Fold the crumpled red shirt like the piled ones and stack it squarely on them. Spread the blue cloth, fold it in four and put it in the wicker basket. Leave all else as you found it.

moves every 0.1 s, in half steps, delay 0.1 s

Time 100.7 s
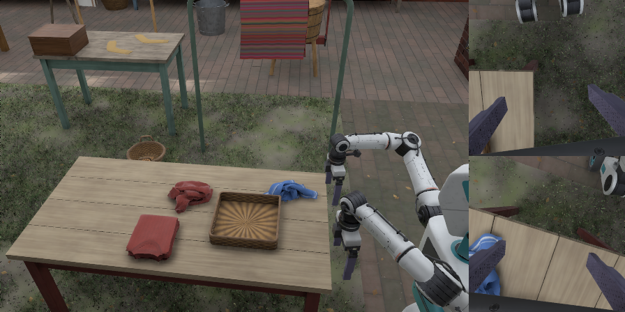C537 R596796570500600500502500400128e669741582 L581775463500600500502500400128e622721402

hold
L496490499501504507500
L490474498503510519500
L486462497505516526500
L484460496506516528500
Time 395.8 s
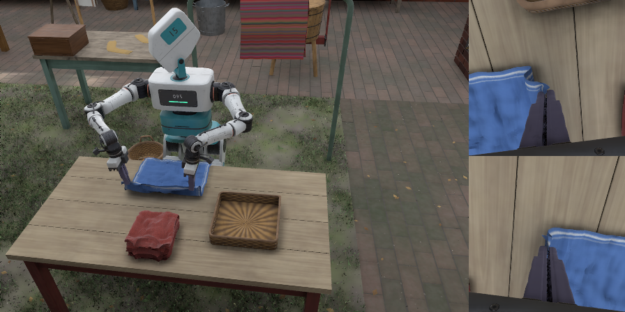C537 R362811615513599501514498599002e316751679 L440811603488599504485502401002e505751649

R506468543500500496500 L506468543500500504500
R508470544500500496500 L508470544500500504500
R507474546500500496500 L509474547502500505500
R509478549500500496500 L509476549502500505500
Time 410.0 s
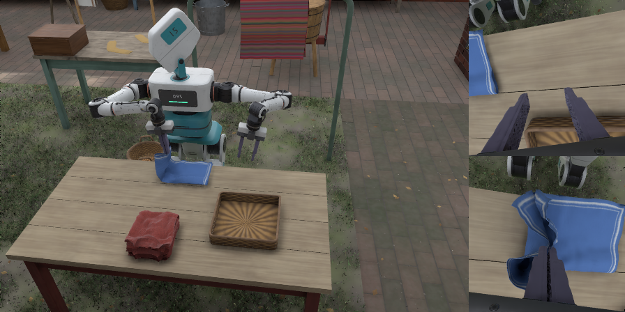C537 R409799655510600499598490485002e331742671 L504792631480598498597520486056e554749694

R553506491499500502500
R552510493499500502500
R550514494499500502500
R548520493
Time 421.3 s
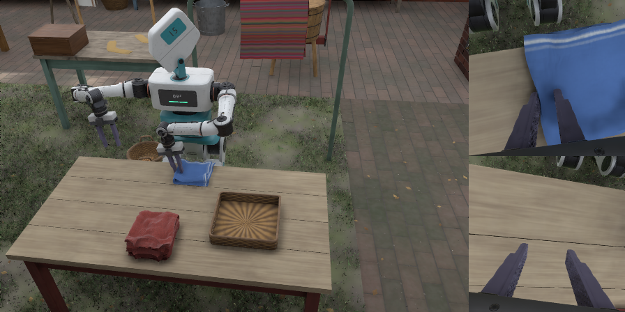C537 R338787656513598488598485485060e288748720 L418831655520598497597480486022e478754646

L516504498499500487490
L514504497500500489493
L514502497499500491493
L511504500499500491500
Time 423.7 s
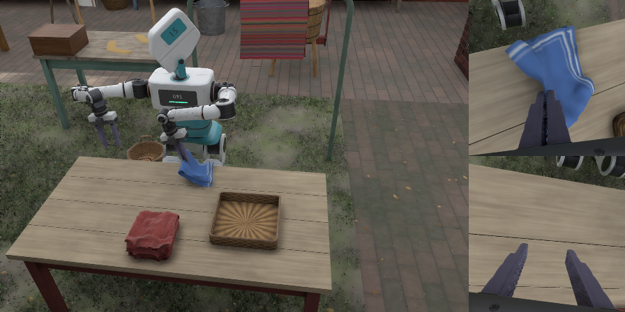C537 R338787656513598488598485485060e288748720 L431806649533594491591466475003e483731649

L529438477498520495500e524440520
L531434471498520495500e528436526
L534434468498520495500e532444528
L538436465498520495500e535456527
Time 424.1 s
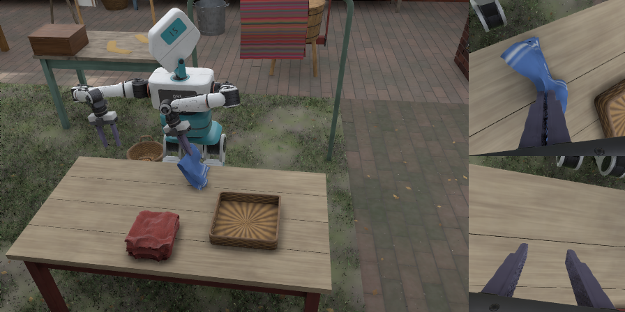C537 R339787656513598488598485486060e288748720 L439790642534593484584463460003e490718654

L538438464498520495500e536456529
L540444460498520495500e536464528
L541450458498522495500e539478522
L544458455496526494500e541476527
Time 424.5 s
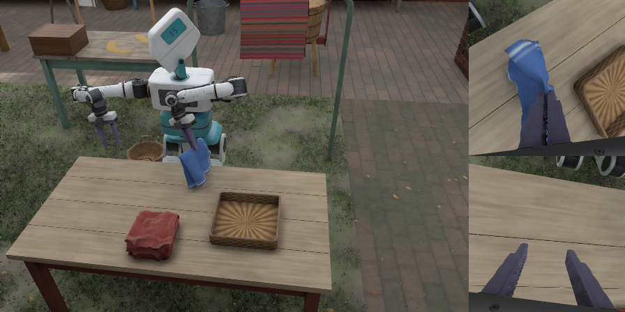C537 R339787656513598488598485485060e288748720 L447779634533592478576460449003e498711660

L548464450496528494500e546478529
L552464445495530496500e554494526
L555466442495530496500e560506522
L559468438493530495500e558512521
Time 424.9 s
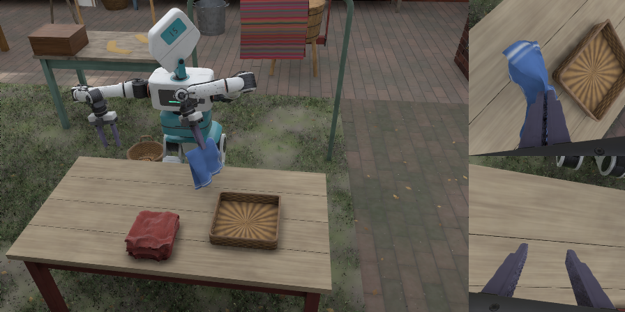C537 R339787656513598488598485485060e288748720 L458771622530590468562456435003e510709666

L559470433493530495500e556516520
L559474433493530495500e555520520
L558478431493530495500e551522518
L555482432495530496500e545522518
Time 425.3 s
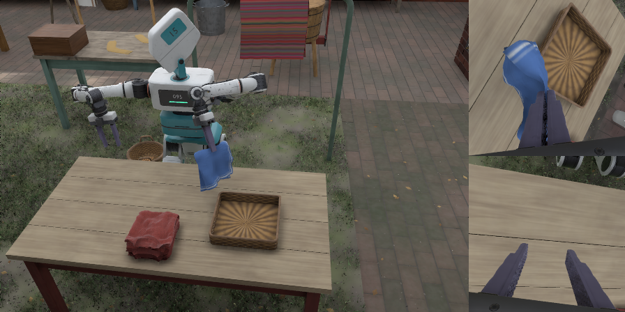C537 R339787656513598488598485485060e288748720 L473765605523587457543451424003e522713670

L553486433495530496500e540526514
L548492435493530495500e537532510
L542496437493526495500
L537500439494524498500
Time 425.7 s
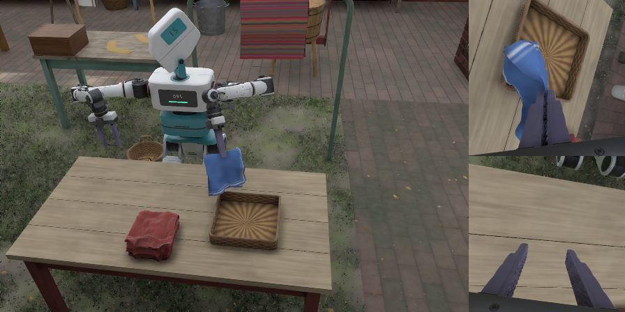C537 R339787656513598488598485485060e288748720 L483763591515585450525447419003e529719672

L534502442494522500500
L536504443494520500500
L533508444496520499500
L530510445496518499500
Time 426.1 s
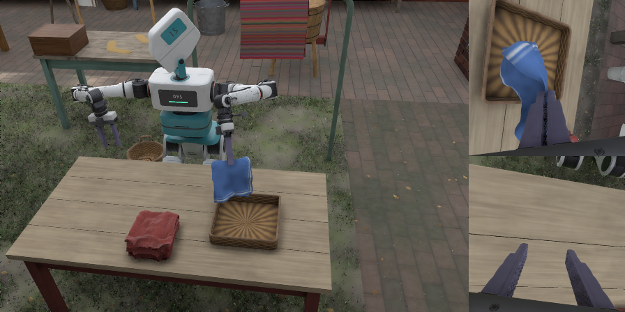C537 R339787656513598488598485485060e288748720 L490765580508584446513445417003e532724672

L528510447494518500500
L525512450494518500500
L524514451496518500500
L521514452496516500500
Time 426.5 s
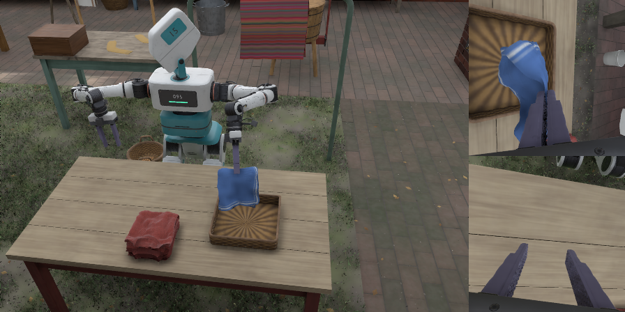C537 R339787656513598488598485485060e288748720 L496767569500582443502443418003e533728670

L520516456496514499500
L517516457496514499500e491508490
L516516459496514500500e493510491
L515516463496512500500e493512491
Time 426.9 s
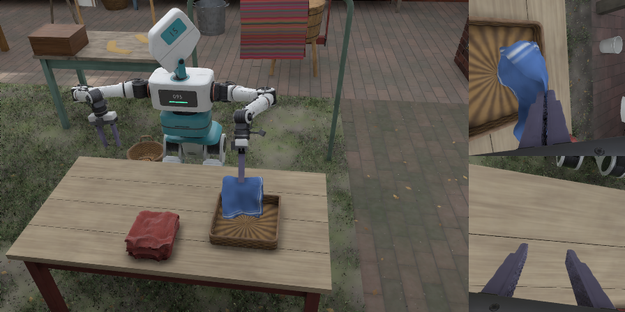C537 R338787656513598488598485485060e288748720 L500771559494581441493441420003e531731667

L513516468496510499500
L507510481498506499500
hold
hold
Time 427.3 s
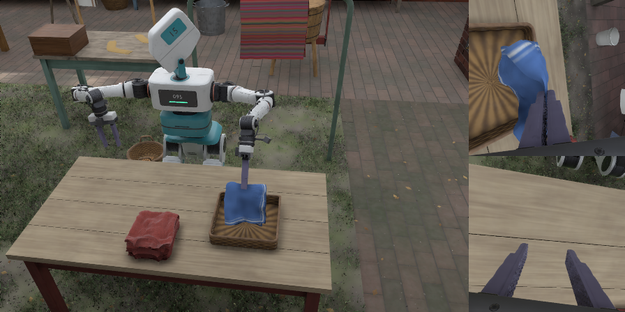C537 R339787656513598488598485485060e288748720 L501773555491580440489440421003e529733665

hold
L500500500
hold
hold
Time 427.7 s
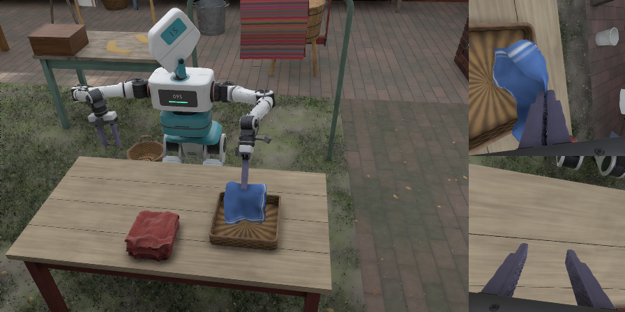C537 R339787656513598488598485485060e288748720 L501773555491580440489440421003e529733665

hold
hold
hold
hold
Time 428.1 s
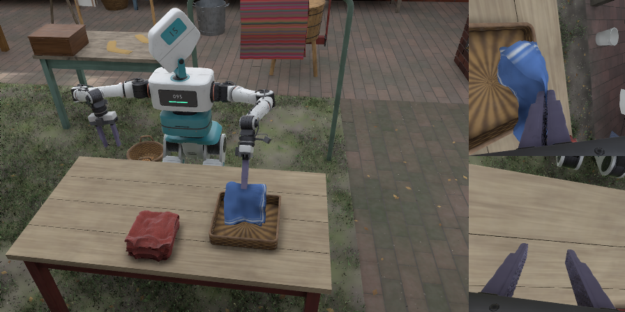C537 R339787656513598488598485485060e288748720 L501773555491580440489440421003e529733665

hold
hold
hold
hold
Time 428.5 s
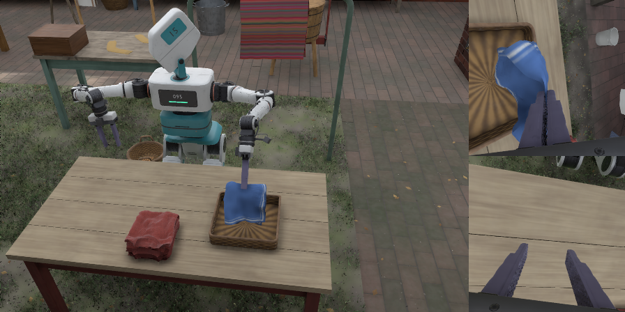C537 R339787656513598488598485485060e288748720 L501773555491580440489440421003e529733665

hold
hold
hold
hold
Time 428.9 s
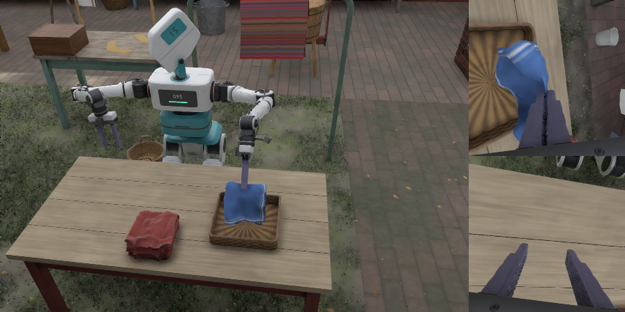C537 R339787656513598488598485485060e288748720 L501773555491580440489440421003e529733665

hold
hold
hold
hold
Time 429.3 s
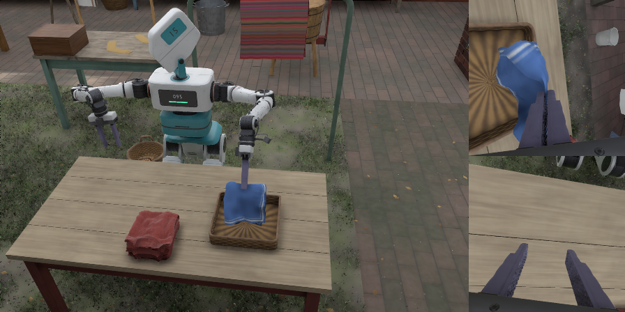C537 R339787656513598488598485485060e288748720 L501773555491580440489440421003e529733665

hold
hold
hold
L499502487496502500500
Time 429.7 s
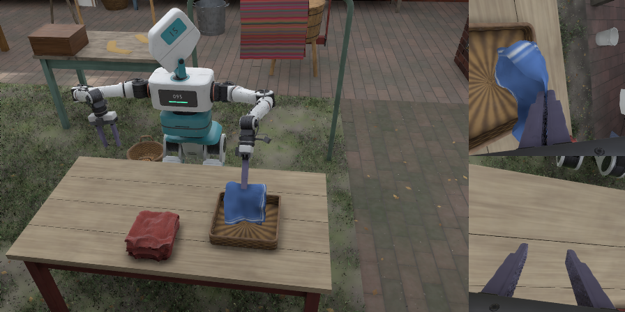C537 R339787656513598488598485485060e288748720 L501773554491579440489439421003e529733665

L498506473494502500500
L497510471493500501500
L497510471493500501500
L498512473493500501500
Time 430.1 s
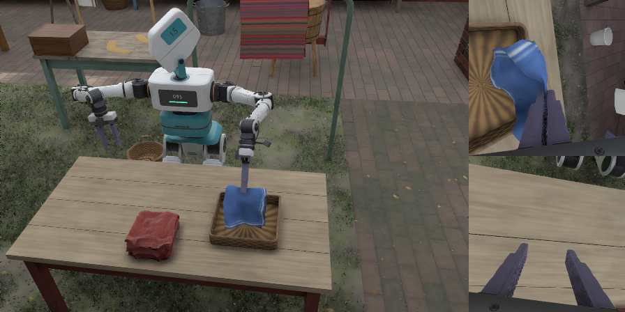C537 R339787656513598488598485485060e288748720 L501775549490577437489436424003e527735663

L497514475493500501500
L497516480494500500500
L497516481494500500500
L497518481494500500500
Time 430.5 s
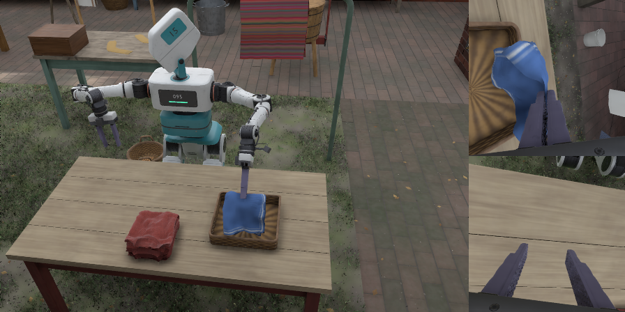C537 R339787656513598488598485485060e288748720 L500779543490573433489432427003e525737661

L498522484496500500500
L498524488496500500500
L500524494
L501522507500500500500
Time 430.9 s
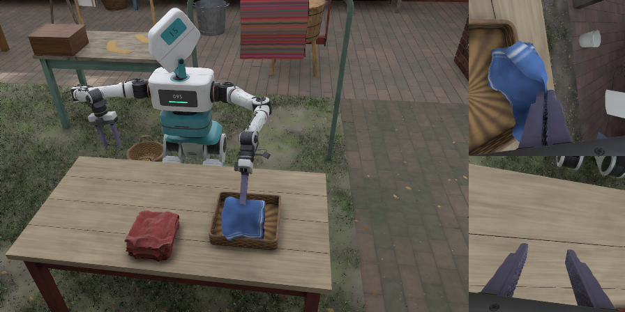C537 R339787656513598488598485485060e288748720 L500784541490572431489430429003e525740660

L503520519504500500500
L506520528506500500500e518496514
L506520535506500500500
L506522535507500499500
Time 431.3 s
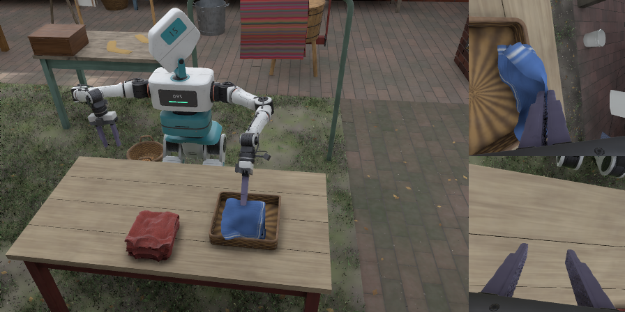C537 R339787656513598488598485485060e288747720 L501788547490574433489433427003e529740663

L504524532509500499500
L501526529509500499500
L504530527510500497500
L504532527512500498500
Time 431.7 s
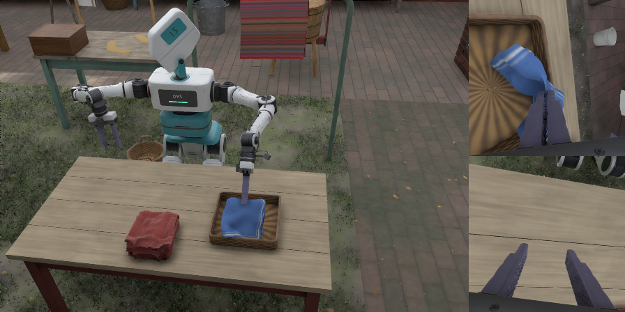C537 R339787656513598488598485485060e288747720 L502794553491578438489438423003e532741666

L503532525511500500500
L503534525509500499500
L504534527510500497500
L504532527512500498500
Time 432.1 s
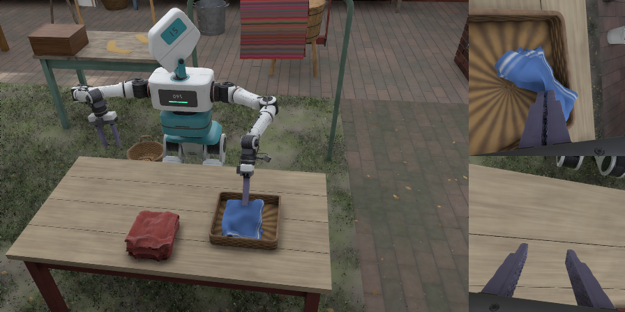C537 R339787656513598488598485485060e288747720 L502801559492583444488444418003e534743667

L503532525512500498500
L505534526509500499500e505500504
L503532525509500499500
L504528523509502499500
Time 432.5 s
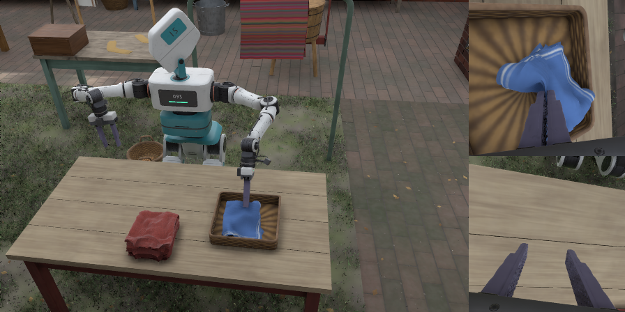C537 R339787656513598488598485485060e288748720 L503809565493587451487451414003e535743668

L504530521509502499500
L503528520507500499500
L501526520505500498500
L501526518505500498500
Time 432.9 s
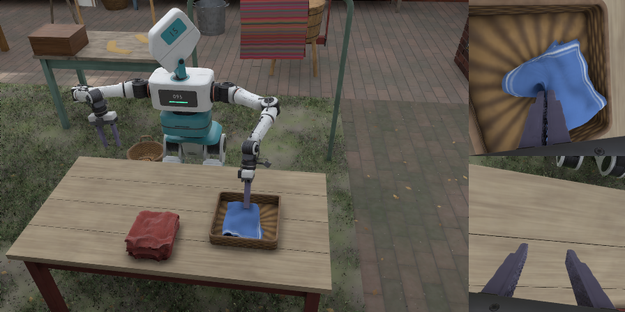C537 R338787656513598488598485485060e288748720 L504815570494589456487455412003e536745669

L504526517506500500500
L504524517506500500500
L503520514504500500500
L501514509
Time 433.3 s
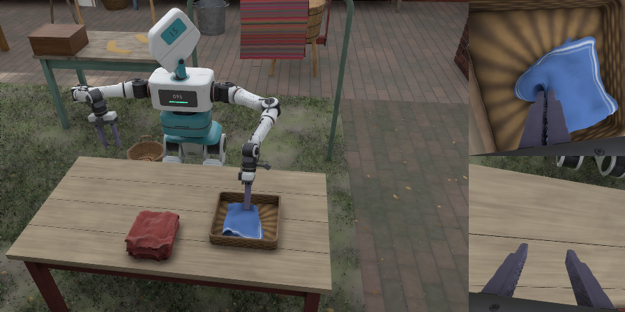C537 R339787656513598488598485485060e288748720 L504820573494591459487458410003e537746669

L501506503503500499500
L500500500
hold
hold
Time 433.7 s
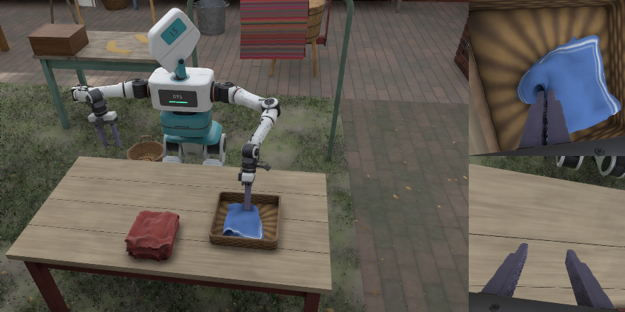C537 R339787656513598488598485485060e288748720 L505821573494591460487459410003e536746669

L500500504503500499500
L501502509507500499500
L502504512511500500500
L503504514513500499500
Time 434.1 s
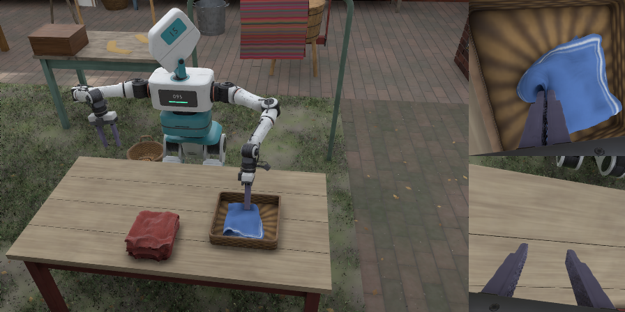C537 R339787656513598488598485485060e288748720 L505821575495594465486465407003e536746668

L502504516514500497500
L501502518514500497500
L501504518514500497500
L502504516516500498500
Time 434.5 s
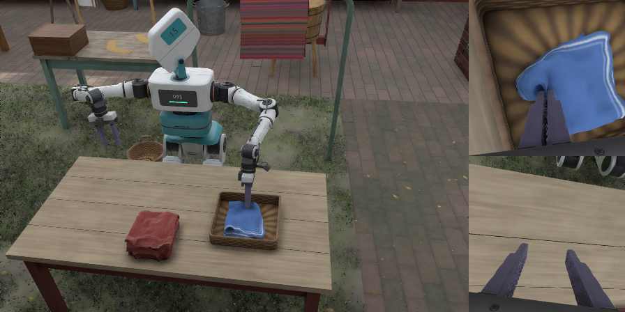C537 R339787656513598488598485485060e288748720 L505822579497597476486475404003e533746666

L502504516514500497500
L502504516513500499500
L503504514512500498500e487492490
Re499496504 L500502511509500499500
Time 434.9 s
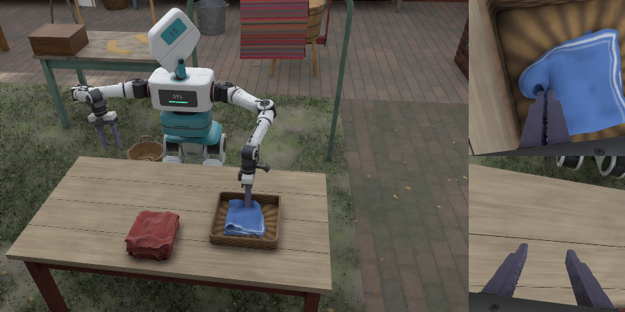C537 R339787656513598488598485485060e288748720 L506823582498599485485485402003e530745663

L500500504504500500500
hold
hold
hold
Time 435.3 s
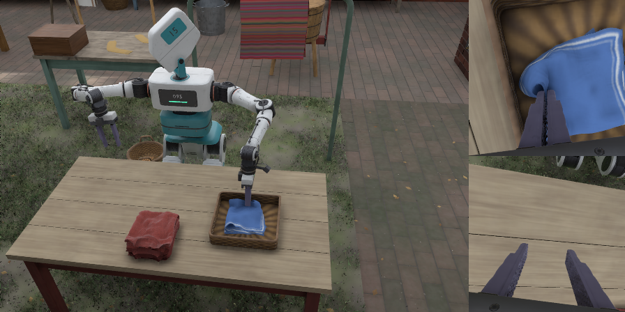C537 R339787656513598488598485486060e288747720 L506823582498599486485486402003e529744663

L500492500498500499500
L501482498496500500500
L500476496495500502500
L499474493495500502500
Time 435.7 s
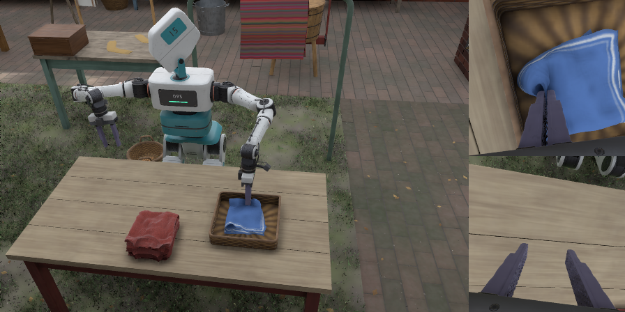C537 R339787656513598488598485485060e288747720 L506819582497598483486483403003e531743664

L497470490494500500500
L498468488491500501500
L498464488491500501500
L499462487493500501500
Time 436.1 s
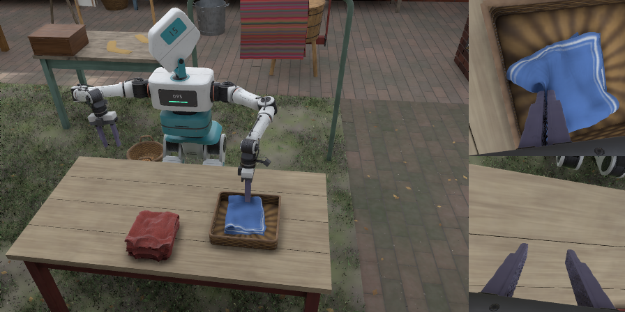C537 R339787656513598488598485485060e288747720 L505811579497597477486477404003e532741666

L497458481491500501500
L496456479488500502500
L496454477486500503500
L497450471484500502500
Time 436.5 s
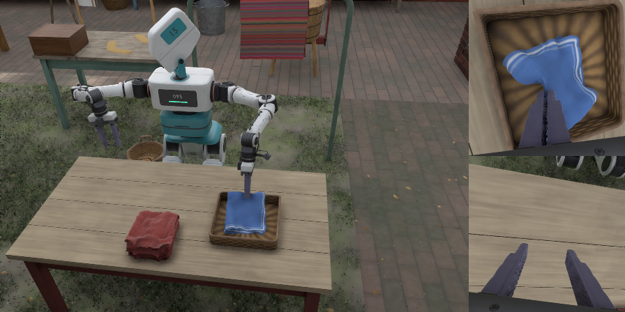C537 R339787656513598488598485485060e288747720 L505801574495595468486467406003e533739667

L496448466484500502500
L494448461482500501500
L495448459482500501500e494486500
L495450459481500503500e493484497
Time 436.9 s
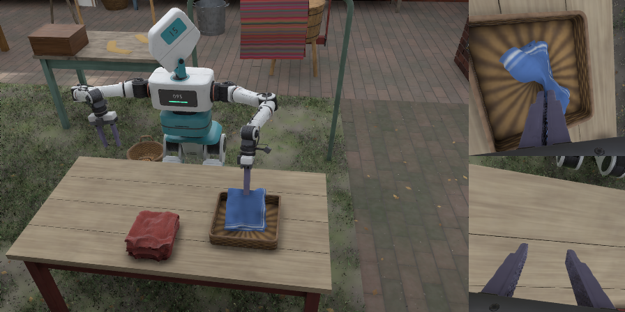C537 R339787656513598488598485485060e288747720 L504790566494590456487456411003e532737666

L493456458481500503500
L493462458484500502500
L495464459484500502500
L493466458484500502500
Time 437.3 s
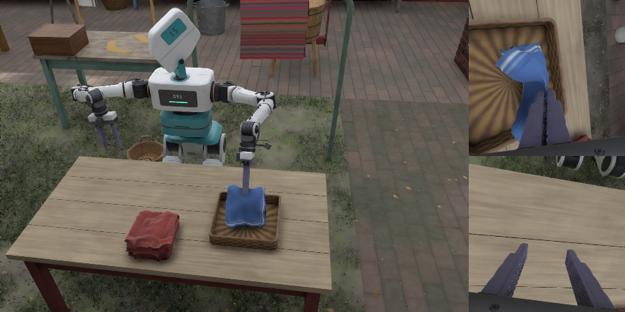C537 R339787656513598488598485485060e288747720 L502781557492583445488445418003e530735665

L495470459484500502500
L496478462487500501500
L495484464487500501500
L494492467487500501500
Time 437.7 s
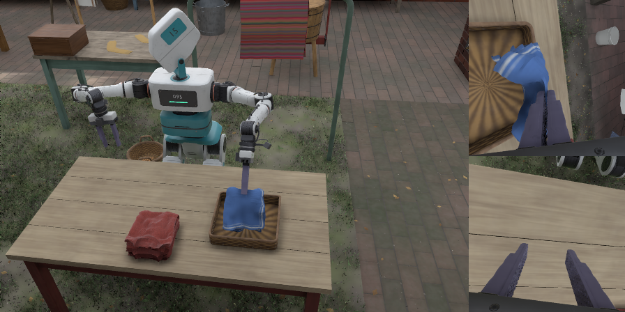C537 R339787656513598488598485485060e288747720 L501777549491578438488437423003e527735663

L496498473488500502500
L497500475491500501500
L498500478493500501500
L497500481493500501500
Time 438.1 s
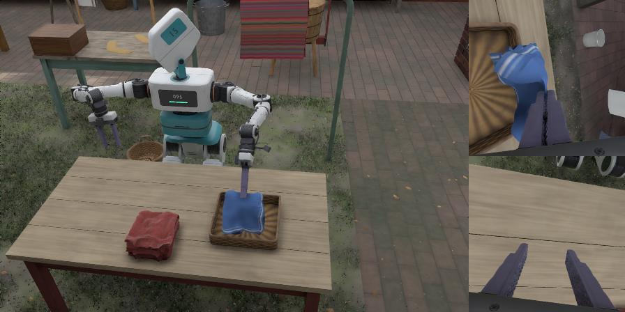C537 R339787656513598488598485485060e288747720 L500777543490573433489432428003e525737661

L498502484494500500500
L499502487496500500500e494496498
L499502493497500501500
hold
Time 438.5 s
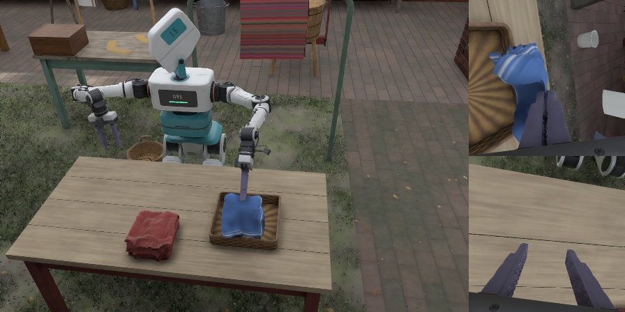C537 R339787656513598488598485485060e288747720 L500777541489571430490430430003e524737660

hold
hold
hold
hold
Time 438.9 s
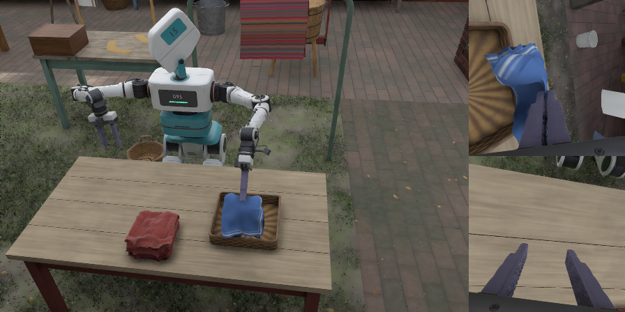C537 R339787656513598488598485485060e288747720 L500777541489571430490430430003e524737660

hold
hold
hold
hold
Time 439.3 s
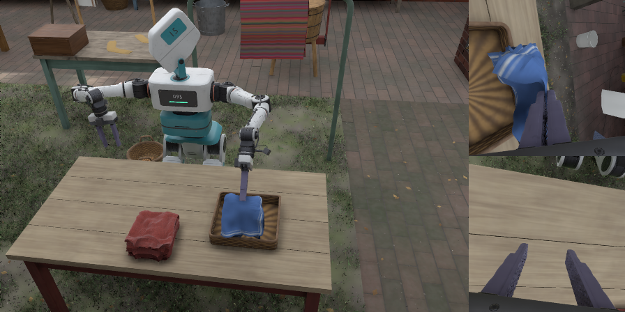C537 R339787656513598488598485485060e288747720 L500777541489571430490430430003e524737660

hold
hold
L500506504503500499500
L503514510505500498500
L502518512507500499500
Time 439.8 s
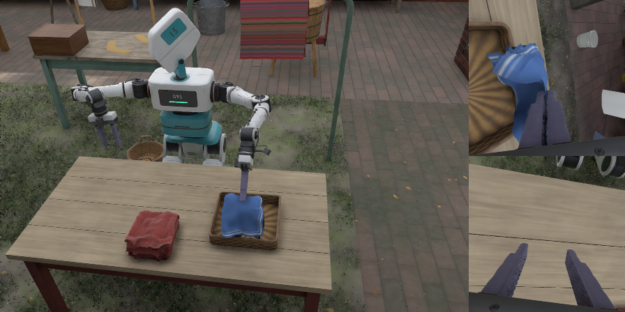C537 R339787656513598488598485485060e288747720 L500779542490573432489431428003e524737660

L503518514509500499500
L501516518509500499500
L503514520509500499500
L505512526509500499500
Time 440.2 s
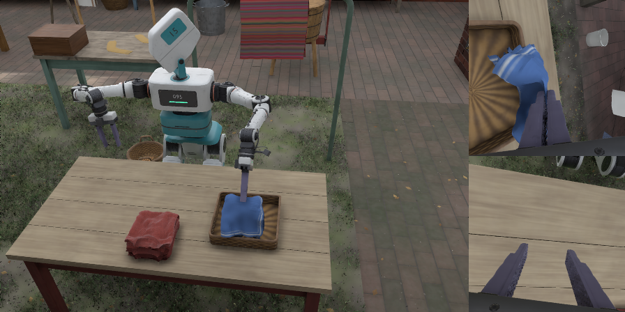C537 R339787656513598488598485485060e288747720 L500782546491577437489436424003e525737661

L505512530512500498500
L506510535514500497500
L505510536516500498500
L504512538516500498500
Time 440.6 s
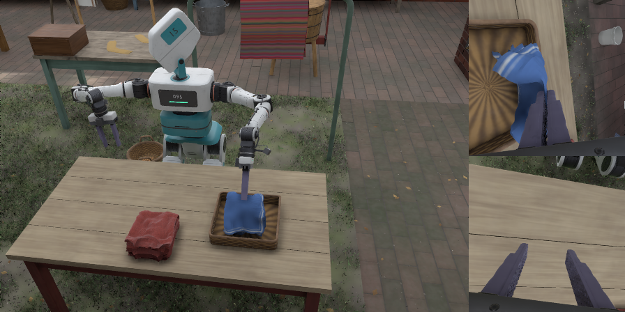C537 R339787656513598488598485485060e288747720 L502785553492583445488444418003e527737662

L504512538515500500500
L506514539516500498500
L506518539516500498500
L506520539516500498500
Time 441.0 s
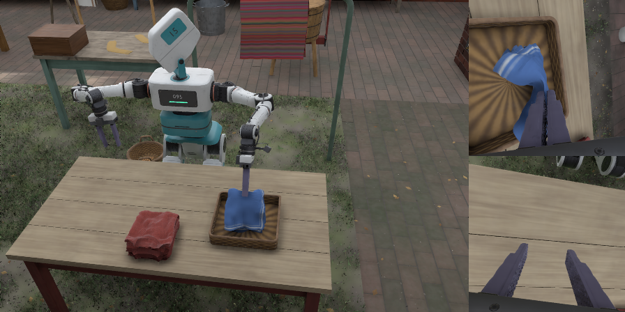C537 R339787656513598488598485485060e288747720 L503788561493589455487454412003e528736664

L505522536518500499500e500494504
L506524535518500499500
L504524534516500498500
L504528534514500497500
